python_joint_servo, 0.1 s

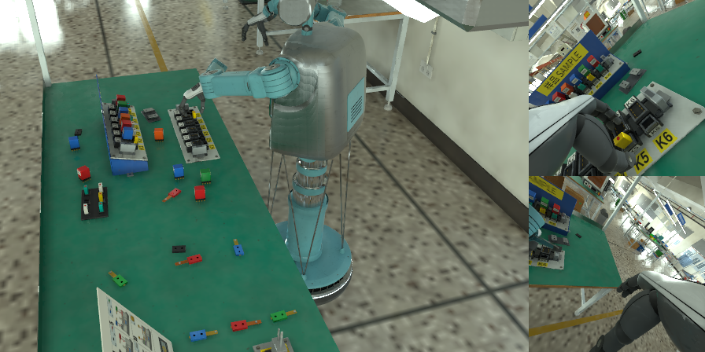R joints 62 74 -36 131 67 -87 49, 441 -320 1076, 0 0 -100, 100 0 0, 96, tips 15 -11 123, 21 104 124, 4 105 125. L joints 77 -5 -94 59 39 -94 114, 560 16 844, -1 2 -100, -71 -71 -1, 54, tips 15 -12 124, 21 -81 125, 4 -82 125. Torso joints 310. Base. Camera -619 1693 1993, 36 -72 -59, -89 -46 3
right.servo_j([1.078, 1.292, -0.634, 2.279, 1.165, -1.516, 0.849])
right.gripper.move(0.096)
right.move_thumb(0.015, -0.011, 0.123)
right.move_index(0.021, 0.104, 0.124)
right.move_middle(0.004, 0.105, 0.125)
left.servo_j([1.342, -0.087, -1.640, 1.029, 0.687, -1.638, 1.984])
left.gripper.move(0.054)
left.move_thumb(0.015, -0.012, 0.124)
left.move_index(0.021, -0.081, 0.125)
left.move_middle(0.004, -0.082, 0.125)
torso.move(0.310)
base.move(0.000, 0.000, 0.000)

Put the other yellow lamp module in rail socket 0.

right.move_thumb(0.015, -0.012, 0.123)
right.move_middle(0.004, 0.106, 0.125)
left.servo_j([1.350, -0.079, -1.634, 1.050, 0.691, -1.653, 1.985])
